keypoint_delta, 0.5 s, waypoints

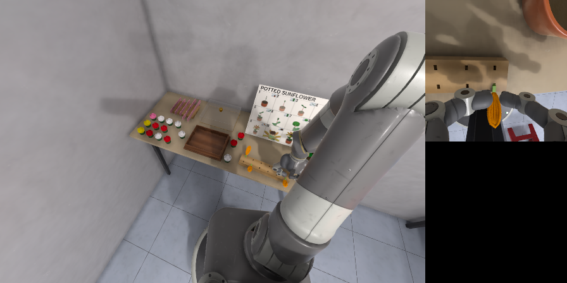R 369 752 332, 12 99 -6, 89 -13 -44, 8, tips 0 -17 158, 30 125 157, 0 15 161, -30 125 157. Base. Camera 812, 0 81 59, 100 0 0

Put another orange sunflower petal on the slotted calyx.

R500521499496501503504500499t500500500i500500500m500500500r500500500 B500500500
